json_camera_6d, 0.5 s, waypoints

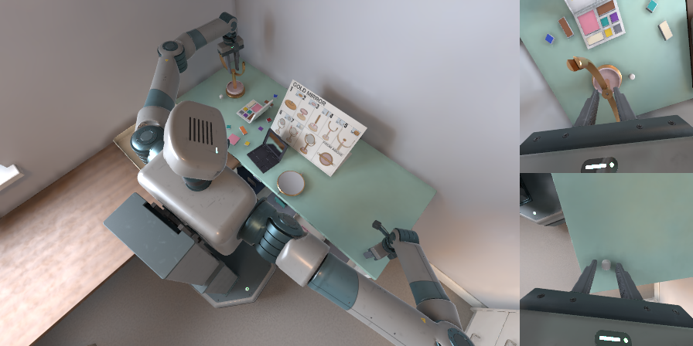R 479 340 1041, 0 45 89, 89 -40 21, 45. L -147 -576 1350, 0 45 89, -83 50 -25, 36. Base. Camera 1110, 0 -45 -89
{"right": {"position": [0.479, 0.340, 1.041], "rotation": [-0.452, -0.797, 0.400, 0.892, -0.402, 0.207], "gripper": 0.045}, "left": {"position": [-0.147, -0.576, 1.350], "rotation": [0.557, 0.743, -0.372, -0.831, 0.497, -0.250], "gripper": 0.036}, "base": [0.000, 0.000, 0.000]}

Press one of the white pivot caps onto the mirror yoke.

{"right": {"position": [0.479, 0.343, 1.046], "rotation": [-0.446, -0.800, 0.401, 0.895, -0.398, 0.200], "gripper": 0.009}, "left": {"position": [-0.147, -0.576, 1.350], "rotation": [0.960, -0.247, 0.129, 0.278, 0.858, -0.431], "gripper": 0.036}, "base": [0.000, 0.000, 0.000]}
